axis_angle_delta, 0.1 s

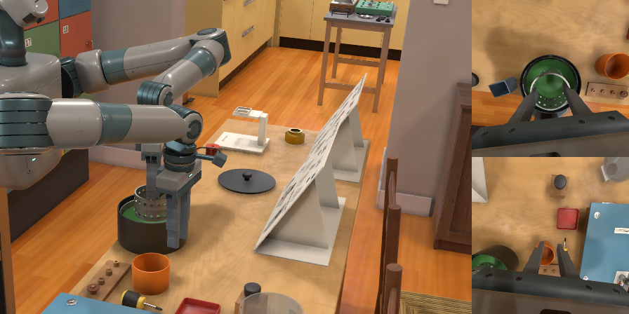R 562 -251 152, 0 0 -100, -15 -99 0, 34. L 429 -16 127, 0 0 -100, 20 -98 0, 65. Base. Camera 898 -1445 846, -17 91 -37, 98 21 6

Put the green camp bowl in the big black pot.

right position: 0.0 0.0 0.0
left position: -0.1 0.1 -3.7; gripper: 6.9
base: 0.0 0.0 0.0
